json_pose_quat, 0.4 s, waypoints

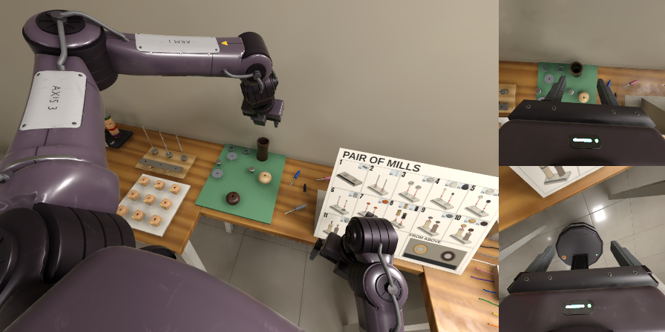R 371 -56 90, 0 0 -100, 0 -100 0, 110. L 616 305 250, 50 14 -85, 27 -96 0, 60. Base. Head 33 49. Camera 120 45 678, 54 36 -76, 55 -84 0
{"right": {"position": [0.371, -0.056, 0.090], "rotation": [0.001, 1.000, 0.000, -0.001], "gripper": 0.110}, "left": {"position": [0.616, 0.305, 0.250], "rotation": [0.036, -0.954, -0.130, -0.270], "gripper": 0.060}, "base": [0.000, 0.000, 0.000], "head": [0.579, 0.858]}

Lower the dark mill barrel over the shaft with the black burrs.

{"left": {"position": [0.671, 0.339, 0.131], "rotation": [0.035, -0.949, -0.113, -0.291]}}
